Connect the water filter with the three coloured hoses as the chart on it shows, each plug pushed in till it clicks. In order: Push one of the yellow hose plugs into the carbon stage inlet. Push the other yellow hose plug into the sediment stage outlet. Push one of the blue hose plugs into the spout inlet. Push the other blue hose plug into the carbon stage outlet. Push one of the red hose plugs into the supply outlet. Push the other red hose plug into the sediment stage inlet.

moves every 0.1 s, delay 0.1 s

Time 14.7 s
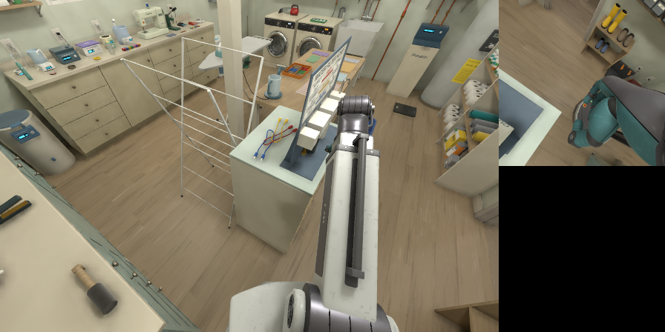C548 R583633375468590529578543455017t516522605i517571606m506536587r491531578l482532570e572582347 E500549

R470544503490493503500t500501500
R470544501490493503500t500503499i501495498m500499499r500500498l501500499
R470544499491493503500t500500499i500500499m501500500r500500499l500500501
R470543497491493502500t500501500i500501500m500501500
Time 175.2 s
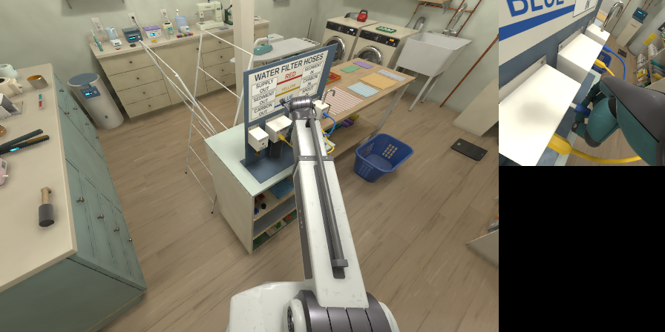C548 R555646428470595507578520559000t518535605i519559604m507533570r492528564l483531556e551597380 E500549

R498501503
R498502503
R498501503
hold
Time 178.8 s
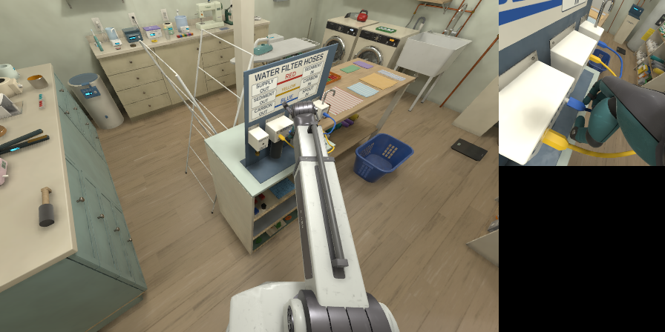C548 R557648425468594513580520557009t516528604i517569605m507535581r492530575l482532566e552600375 E500549

Rm500501503l500500504
Rt500502500i500499500m500501504
R501501501l500500502
Rt501507497i501493497m500499499r500500497l501500499
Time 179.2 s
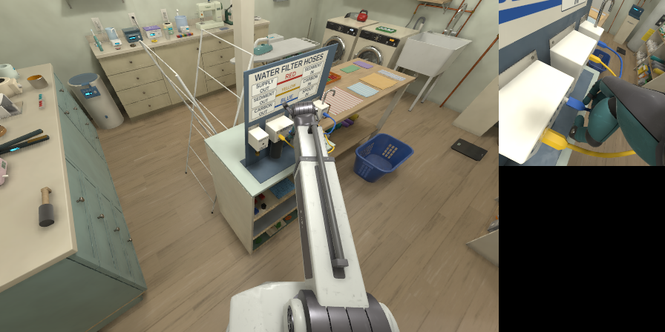C548 R557648425468594513580520557008t517529604i518568605m507536585r492531578l482532570e552599375 E500549

Rt500502500i500498500m500500501r499500500l500500501
Rt500502500i500496500l500500501
Ri500497501r500500501
Rt500502501i500496500
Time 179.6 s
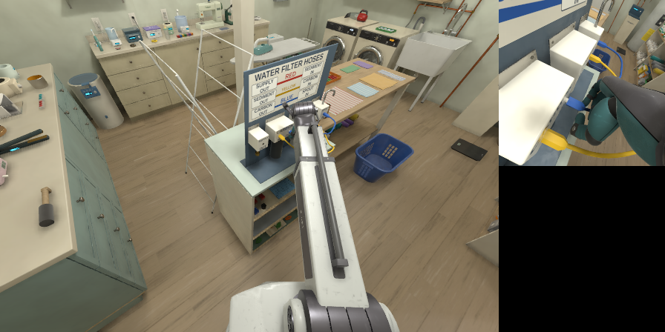C548 R557648425468594513580520557002t517533604i518563604m507536586r491531578l482532570e552600375 E500549

Rt500503500i501495499
Rt500504500i500501500
hold
Rt500503500
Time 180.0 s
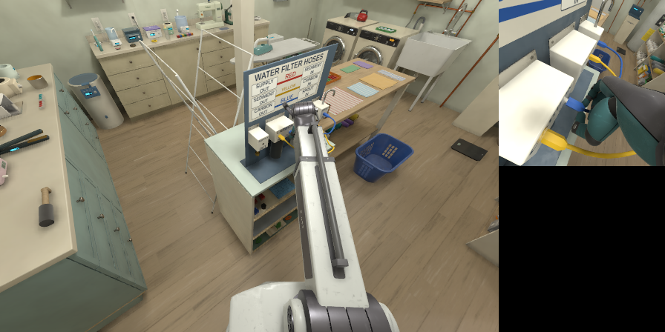C548 R557648425468594513580520557000t517536604i519561605m507536587r492531578l482532570e552600375 E500549

hold
Rt500502500
Rt501504497i501493497m500500499r500500498l501500499
R500501501t502510493i503487492m500498496r500499496l501499496
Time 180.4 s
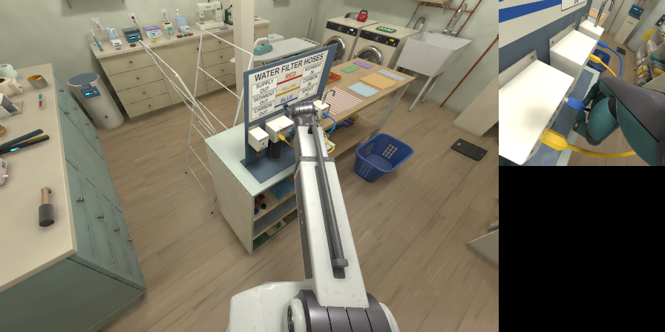C548 R557648425468594513580520557000t517538604i518563605m507536587r492531578l482532570e552600375 E500549

Ri502488493l502499496
R500500501t502511493i502488493m500498496r500499496l502499496
R499498502500501500500t502514491i502487492m500498496r500499496l502500496
R498497503500503500500t502516489i503485490m500498496r500499496l501499496
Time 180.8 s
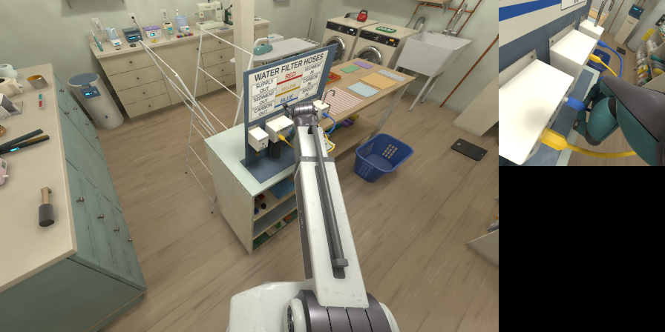C548 R557648425468594513580520557000t518539603i520558603m507534582r492530574l483531565e552600375 E500549

R497497504501504501500t503518488i503483488m500499496r500499496l501499496
R496498506502504502500t504520485i504481485m500499496r500499496l500499496
R495498507501504500500t505522483i505479483m500499496r500499496
R494498507499503499500m500499496r500499496
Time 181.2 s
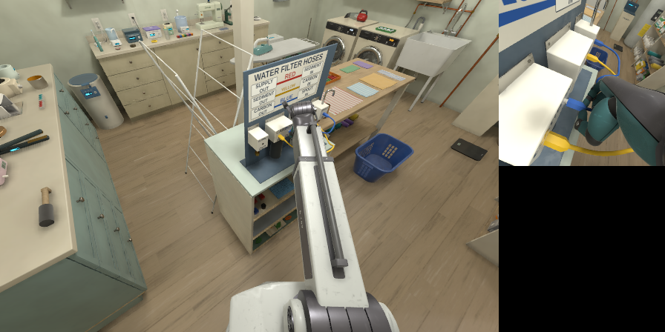C548 R556647426467593516583520552000t516541602i519558603m507532577r492529570l484530560e551600376 E500549

R493499508498502498500m500499496r500499496l500501499
R493499509498501498500m500500496r500500496l500501499
R493500510498500498500
R492501510498499499500
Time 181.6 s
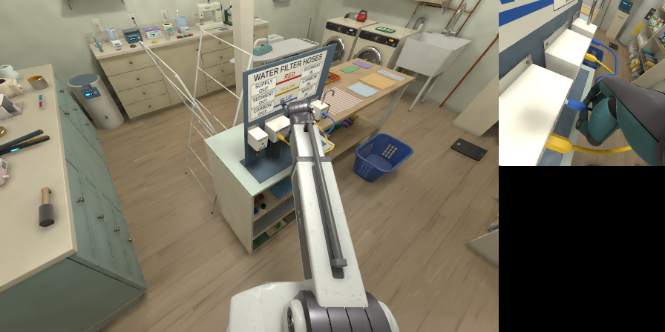C548 R556647426470594515585520548000t515542602i519558603m507532572r492529567l483531558e549599378 E500549

R492500510498499499500m500501498r500500497l501500500
R491498510
R491497510499498499500
R491496509
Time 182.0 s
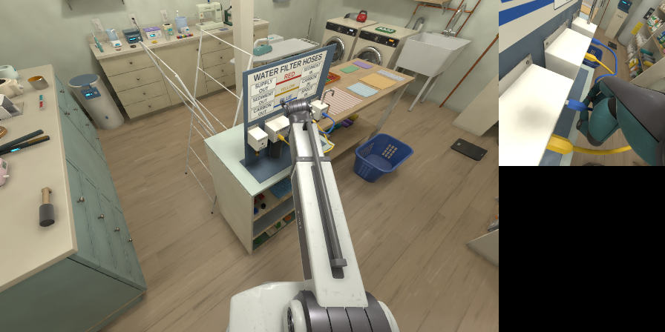C548 R555647427470594514586520548000t514542602i519559603m507533570r492529565l484531557e548599380 E500549

R493496506500496499500
R495497503500495500500t507520484
R495497503500495500500t506514490i504483488m500500503r500500501l500500502
R495497505500497499500t504502499i501495497m500501510r500500505l500501508
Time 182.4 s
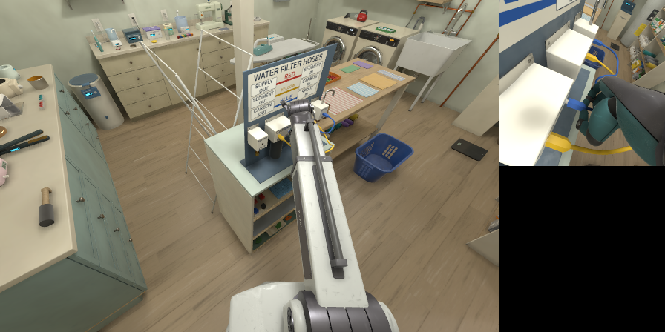C548 R556647426469594513584520551000t515542602i519559603m507533570r492529565l484531557e549599378 E500549

Rt502492502i499503501m500502510r499501508l500500510
Rt502490503i499504501r499502507l499501510
R496498504t503490502i500503500m500501503r499501505
Rt502495500m500501503r500501503l499502504
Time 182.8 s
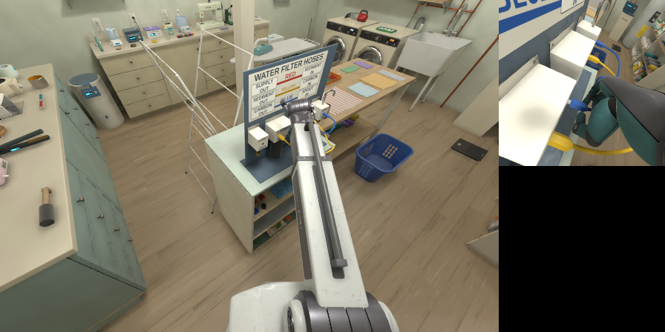C548 R555647426469594513583520552002t517533605i518565606m507535580r491530575l482531567e550599377 E500549

Rt501500499i501498499m499501503r500501502l500501502
Rt500499499i500500499m499501503l500501502
R503501499501498500500m500501503
R505502497501496501500t500498500
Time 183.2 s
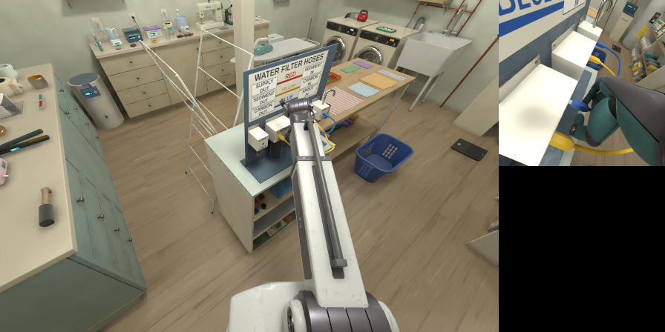C548 R555647426470594513583520553006t518530604i518567606m506535584r491531578l482532570e549598378 E500549

R506503497501496501500t500498500i500501499m500501502
R505503498501497501500
R503502499m500500501
Rm500500501
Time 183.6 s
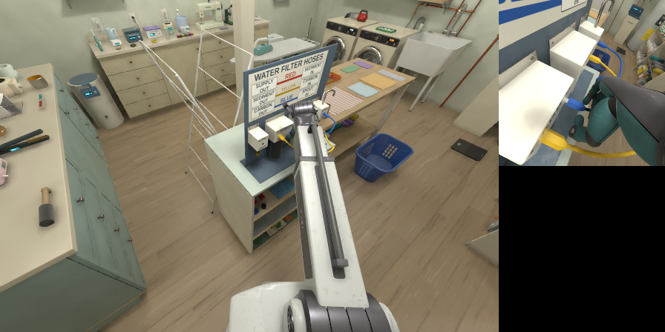C548 R557648425468594513580520557009t518528604i518568605m506536586r491531578l482532570e552599376 E500549

Ri500500501
hold
Rt500502500i500499500
R501502501
R501504502t500506498i501493497m500499498r500499498l501500499
Rt499502500i500497500m499500500r500500499l500500501
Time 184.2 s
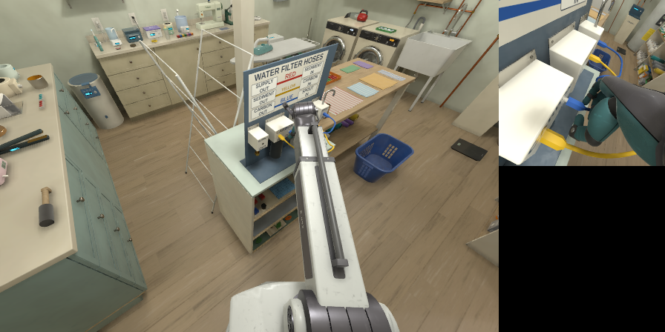C548 R557648425468594513580520557007t518530604i518567605m506536586r491531578l482532570e553600375 E500549

Rt499502500i500496500m500500501r500501500
Rt500501501i500496500m500501502r500500501
Rt500502500
Rt500503500i501496499
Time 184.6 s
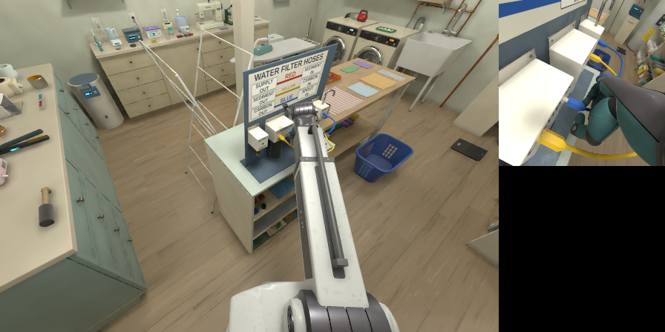C548 R557649425468594513580520557000t518533604i518561604m506536586r491531578l481532570e553600376 E500549

Rt500503500i501496499r500500499
Rt500503500i500501500l501500500
Rt500503500
Rt501502498i501496498
Rt502511492i503486491m500499497r500499496l501500498
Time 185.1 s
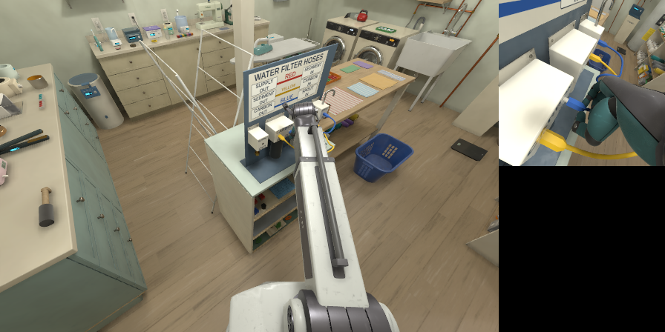C548 R557649425468594513580520557000t517537604i519561604m506536586r491531578l482532570e553600376 E500549

Rt503520486i505479484m500498496l501499496
Rt503523484i505478482m500498496r500499496l502499496
R499498502500501500500i505480484m500498496r500499496l502500496
R498497503500503500500m500499496r500499496l502500496
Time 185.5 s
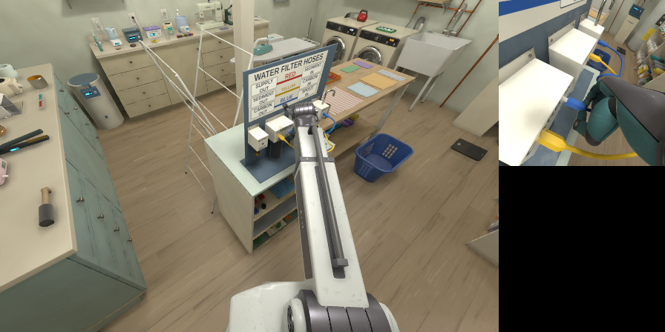C548 R557649425468594513580520557000t518540602i519556602m506534582r492530575l483531567e553600375 E500549

R497497504501504501500m500499496r500499496l501499496
R496498505502505501500t504522484i505479482m500499496r500499496l500499496
R495498507501504500500m500499496r500499496l500499496
R494499508499503499500m500499496r500499496
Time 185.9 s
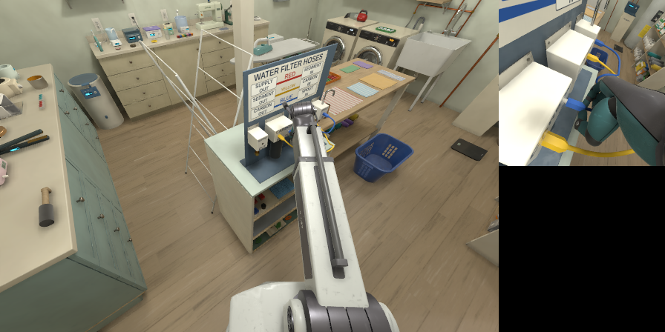C548 R556648426468593516583520553000t516541602i519557603m507533577r492529571l483530561e551600376 E500549

R494500508498502499500m500499496r500499496l501501498
R493500509497501498500
R493501510m500500497r500500496l500501499
R492502510498499499500
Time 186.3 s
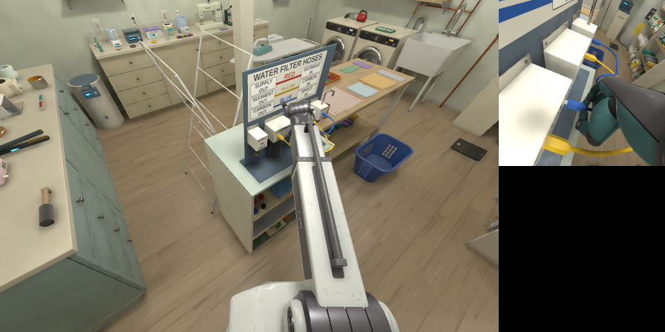C548 R556648426470594515585520549000t515541602i519557603m507532572r492528567l484531558e549600378 E500549

R492500510
R491498509498499499500
R490497509
R490496508499498499500
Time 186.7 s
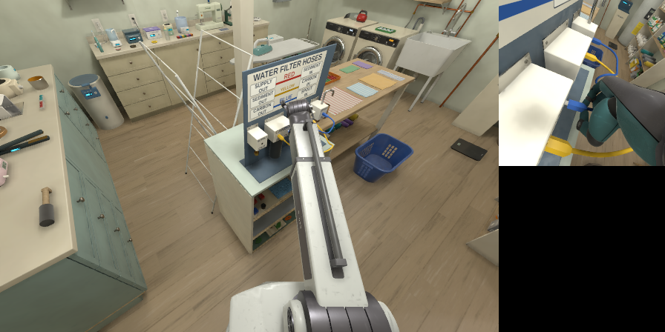C548 R556648427470594514586520548000t514542602i519557603m507532571r492529566l483531557e548600380 E500549

R492497505500496500500
R495497503501495500500r500500498
R495497503t506514491i504483487m500501503r500500501l500500502
R495497504500497499500t504502498i501495496m500501506r500500505l500500509
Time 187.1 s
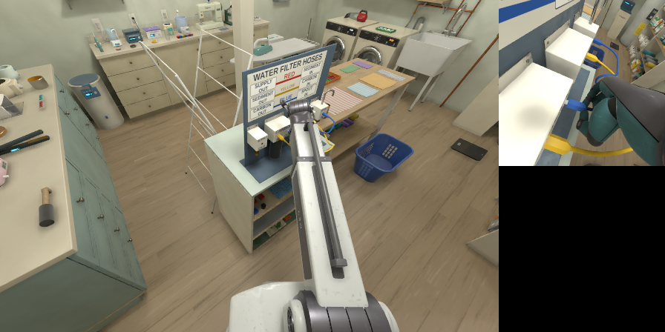C548 R556648426469594514584520550000t514542602i519557604m507532571r492529565l483531557e549599378 E500549

Rt503492502i499505501m500503513r499502510l499501509
Rt503490503i499506501m500502508r499502508l499501510
Rt503490503r499502507
Rt502495500i500501499m500501503l500500504
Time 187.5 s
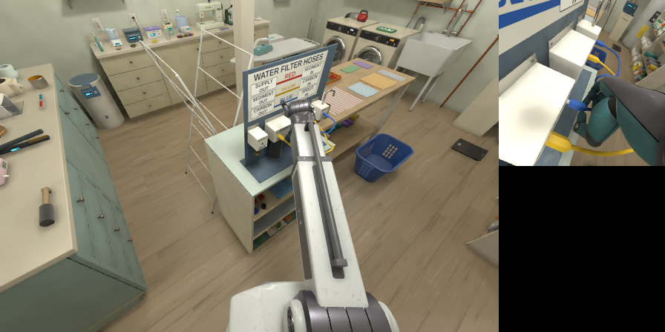C548 R555647426469594513583520552000t517535604i518564605m507534581r491530575l482532566e550599378 E500549

Rt500499499r500501502l500501502
R501500500t500499499i500502499m499501503l500501502
R503501498501498500500m499501503
R505502497501496501500t500498500i500502500r500500499
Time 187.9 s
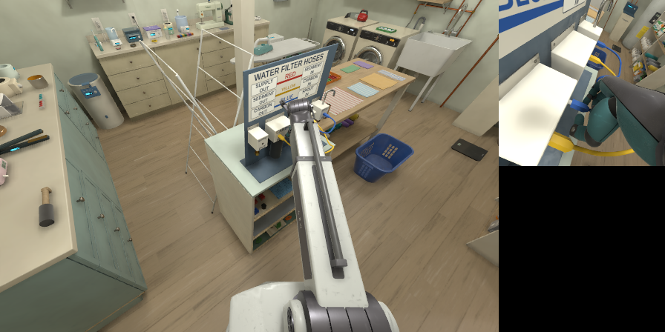C548 R555647426470594513583520552006t518530604i518566605m507535584r491532579l482532570e549599378 E500549

R505502497501496501500t500498500
R504501498501497501500
R503500499
Rt499499500
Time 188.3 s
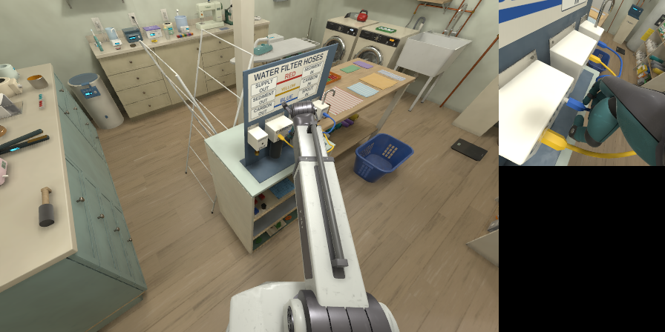C548 R557648425468594513580520557009t518528604i518568605m506536586r491532579l482532570e552600376 E500549

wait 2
R500500501t500501500
R499499501t500505498i500496498m500500499r500499498l501500499
R499499501t500501500i500499500m500500501r500500499l501500500
Rt500504500i500496500m500500501
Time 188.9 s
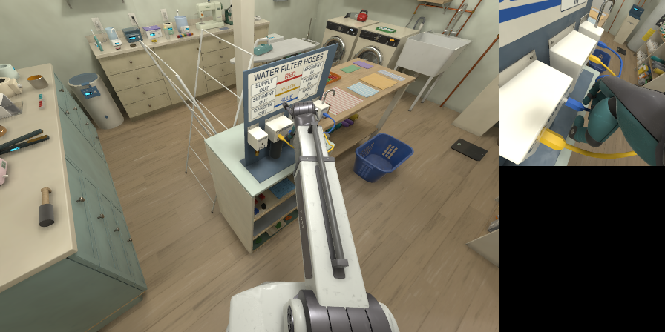C548 R557647425468594513580520557008t517529604i518567605m506536586r491532578l482532570e552599375 E500549

Ri500496501l500500501
Ri500496500
Rt500502500i501495499
Rt500502500i500499499
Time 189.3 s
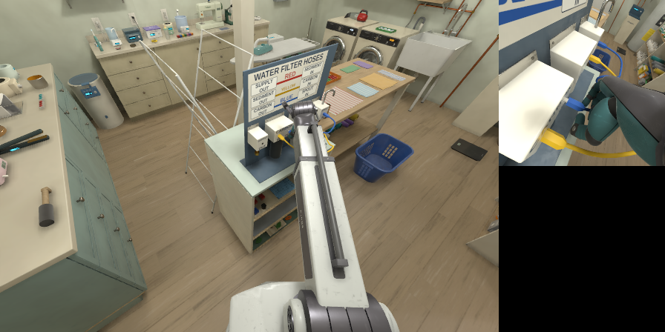C548 R556647425468594513580520557002t517533604i518563605m506536587r491532578l482532570e552599375 E500549

Rt500502500
Rt500503500i500501500
Rt500503500
Rt500503500
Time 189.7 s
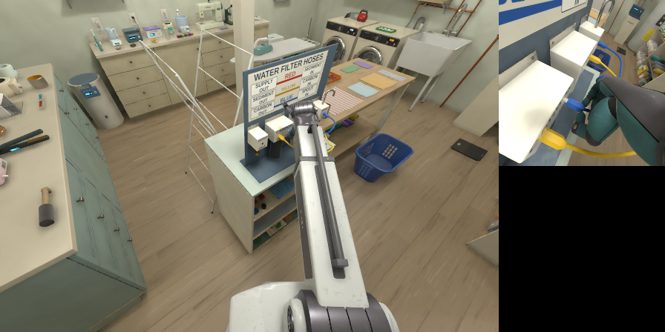C548 R556647425468594513580520557000t517535604i518562604m506536587r491532578l482532570e552599375 E500549

Rt500503500
Rt500502499i500498499
Rt502507495i502490495m500499497r500499497l501500498
Rt502509493i503487493m500498496r500499496l502499496
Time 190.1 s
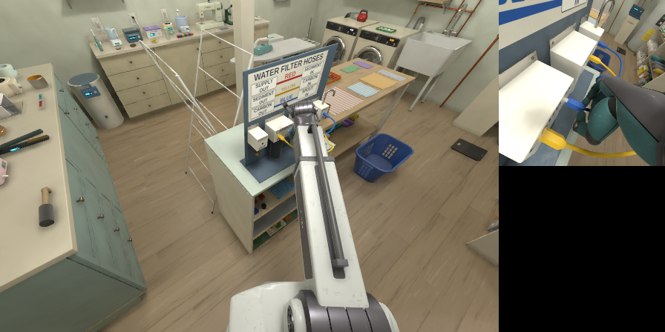C548 R556647425468594513580520557000t517538604i518562605m506536587r491532578l482532570e552599375 E500549

Rt501509494m500498496r500499496
Rt502513492i502487492m501498496r500499496l502499496
R498498502500501500500t502515490i501485490m501498496r500499496l501499496
R497497503500503500500t503517488i503483488m500499496r500499496l501499496
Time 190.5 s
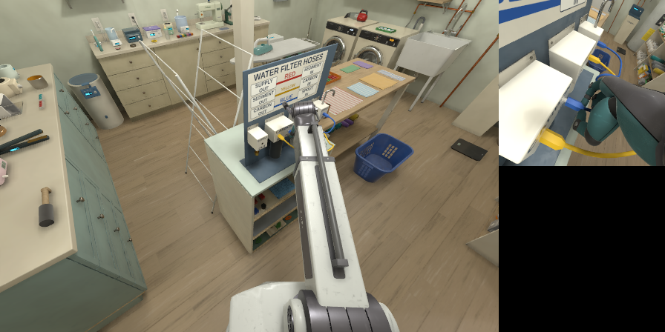C548 R557647425468594513580520557000t517539603i520559603m506534582r491531574l483531565e552599375 E500549

R497497504501504501500t503518487i504482487m500499496r500499496l501500496
R496498505502505501500t504520485i505480485m500499496r500499496l501500497
R495498506501504500500t505522482i505478482m500499496r500499496
R494498507499503499500m500499496r500499496l500500498
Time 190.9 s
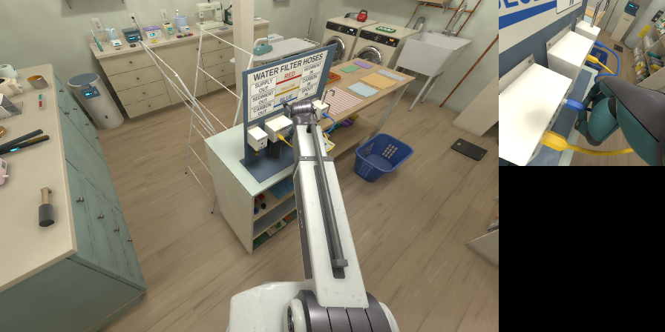C548 R556647425467593516583520552000t515541603i519559603m507532577r492529570l484530560e551599376 E500549

R494499508498502498500m500500496r500500496
R493500508498501498500m500500497r500500496l500501499
R493501509498500499500
R492502509498499499500m500501497r500500496l500501500
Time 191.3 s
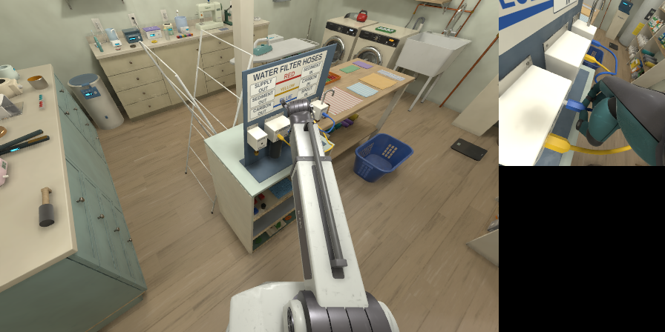C548 R555647426470594515585520548000t514541603i519559603m507532573r492529567l483530557e548599378 E500549

R492501509
R491499509499498499500
R491498509499498499500
R491497508
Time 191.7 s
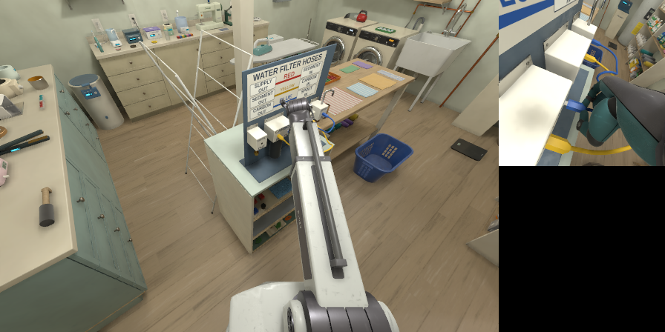C548 R555647427470594514585520548000t513541603i519559603m507533570r492529564l483531557e548599380 E500549

R493497505500497499500
R495497503501495500500
R495497503501495500500t507515489i504483488m500500503r500500502l500500502
Rt504502497i501494497m500502510r500501507l500500508
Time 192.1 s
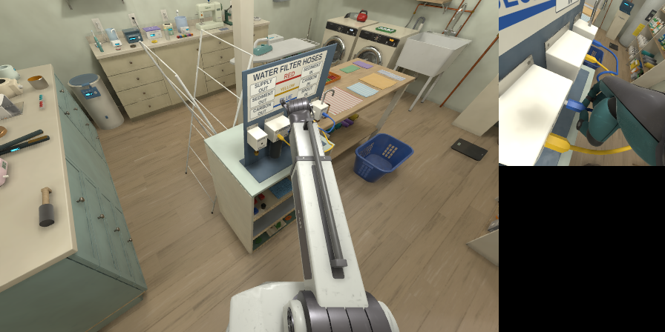C548 R555646426470594513584520550000t514541603i519559603m507533570r492529564l483531557e549598378 E500549

Rt503493502i500503501m500502510r500500509l500500511
Rt503491501i500504501r499502510l500501510
Rt503491501i500503500m499501503
Rt501496500m499501503l500501503
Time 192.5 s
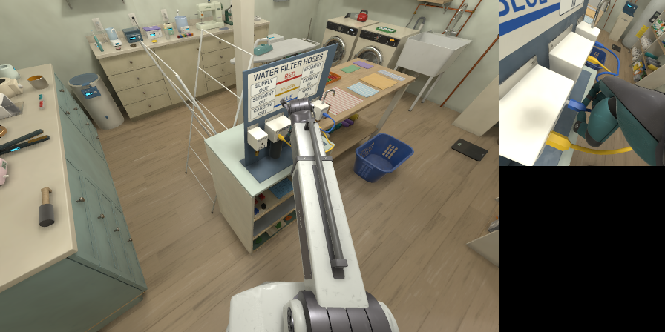C548 R555646426469594513583520552000t517535604i518564605m507535580r492530575l482531566e549598377 E500549

Ri500498499m500501503r500501501l500501502
R500500500t500498499i499500499m500501503l500501502
R503502499500498500500t500498500m500501503
R505504498501496501500t500498500i500501499
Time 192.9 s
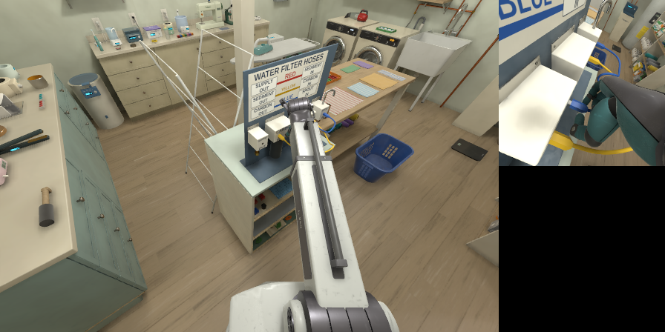C548 R555646426469594513583520552005t518531604i518567605m506536583r491532578l482532570e549598378 E500549

R506505497502496501500t500498500m500501502
R506505497501497501500i500501500m500500502
hold
hold
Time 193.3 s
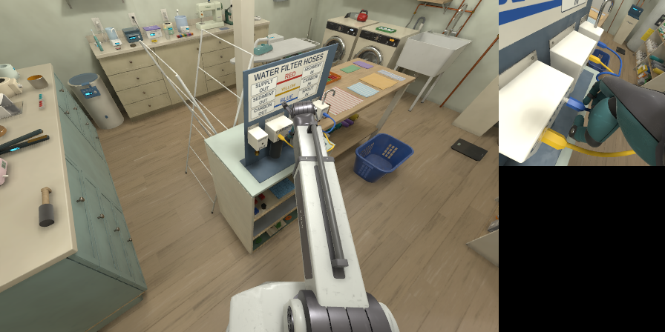C548 R557648425468594513580520557009t518528604i518568605m506536586r491532578l482533570e552599375 E500549

hold
R501503502t500502500i500498500
R501506503t500504499i500496499m500500499r500499499l501500500
Rt500501500i500499500m500501500l500500501
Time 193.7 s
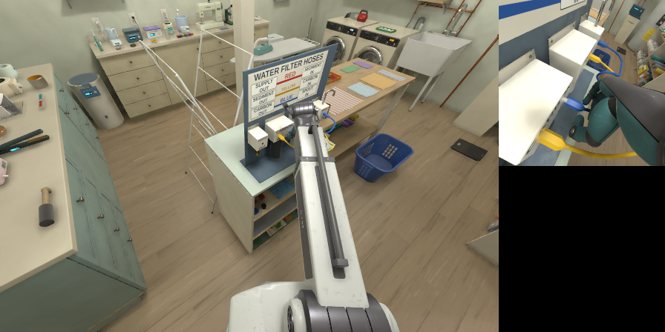C548 R557648425468594513580520557008t518529604i518567605m506536586r491532578l482533570e553600375 E500549

Rt499503500i500497500m500501501
Rt500503501i501496500l500500501
hold
Rt500503500i500495499
